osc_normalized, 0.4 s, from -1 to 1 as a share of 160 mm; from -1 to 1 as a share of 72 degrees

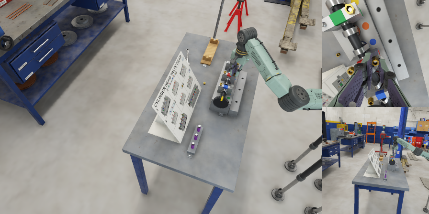R 742 133 182, 0 0 -100, -99 16 0, 12. Base. Camera 499 1118 1107, 38 -47 -80, -80 -60 -3

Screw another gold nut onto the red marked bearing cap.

[0.009, -0.006, -0.001, 0.004, -0.002, -0.694, 0.88, 0.000, 0.000, 0.000]
